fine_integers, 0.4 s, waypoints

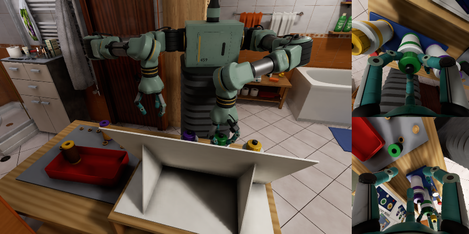R 417 -284 248, 0 0 -100, -26 96 0, 61, tips 0 -38 146, 34 20 147, -34 19 147. L 536 -30 189, 0 1 -100, 60 -80 -1, 38, tips 0 25 144, 25 -11 145, -24 -15 145. Base. Camera 1042 -192 626, -83 0 -55, 1 100 -2
41665,-28367,24845,-4182,31124,43,6119,0,-3825,14621,3360,1959,14663,-3351,1924,14654,53588,-3046,18931,-29698,-9833,-83,3752,0,2485,14390,2450,-1108,14466,-2430,-1497,14519,0,0,0

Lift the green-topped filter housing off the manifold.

41580,-28406,24871,-4182,31115,57,6173,0,-3784,14625,3334,1899,14670,-3384,1932,14660,53251,-3269,19266,-20244,-23903,-71,2293,0,-272,12842,-1607,543,11614,1358,972,11529,-8,-1,0
